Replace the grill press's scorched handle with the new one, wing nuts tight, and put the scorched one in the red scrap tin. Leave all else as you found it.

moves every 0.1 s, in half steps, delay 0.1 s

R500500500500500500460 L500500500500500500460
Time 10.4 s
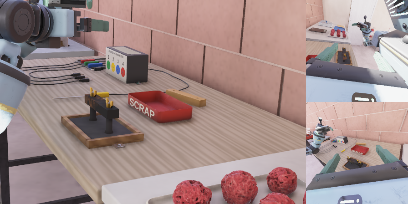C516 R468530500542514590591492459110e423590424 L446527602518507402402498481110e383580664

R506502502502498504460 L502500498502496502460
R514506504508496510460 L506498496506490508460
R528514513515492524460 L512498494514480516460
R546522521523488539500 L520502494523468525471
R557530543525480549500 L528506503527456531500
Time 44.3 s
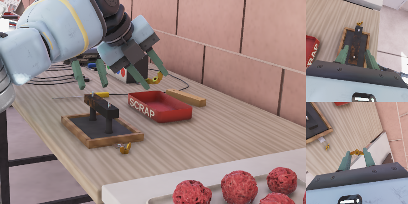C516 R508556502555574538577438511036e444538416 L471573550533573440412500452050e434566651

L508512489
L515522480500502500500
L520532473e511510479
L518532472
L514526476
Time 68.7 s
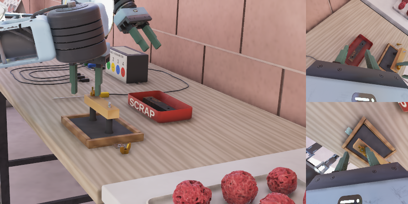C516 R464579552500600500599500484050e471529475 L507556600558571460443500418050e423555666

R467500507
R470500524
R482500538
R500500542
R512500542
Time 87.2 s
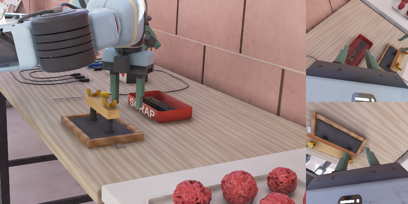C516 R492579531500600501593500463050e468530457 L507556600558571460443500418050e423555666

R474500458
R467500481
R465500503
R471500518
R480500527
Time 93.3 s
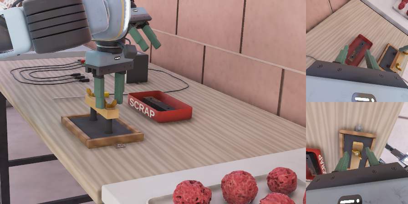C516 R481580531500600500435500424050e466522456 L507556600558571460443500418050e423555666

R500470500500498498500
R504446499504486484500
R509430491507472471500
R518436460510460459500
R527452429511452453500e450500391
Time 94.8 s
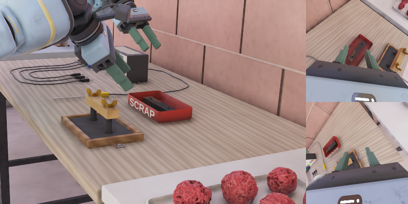C516 R493556500554574540516537409050e433531409 L507556600558571460443500418050e423554666

hold
hold
hold
hold
hold
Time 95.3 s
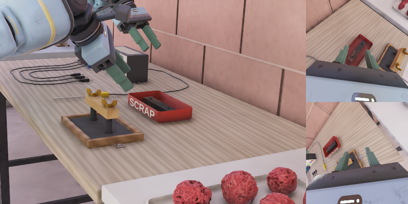C516 R493556500554574539516537408050e433531409 L507556600558571460443500418050e423554666

hold
hold
hold
hold
hold
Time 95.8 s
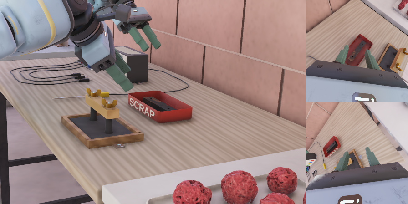C516 R493556500554574539516537408050e433531409 L507556600558571460443500418050e423554666

done
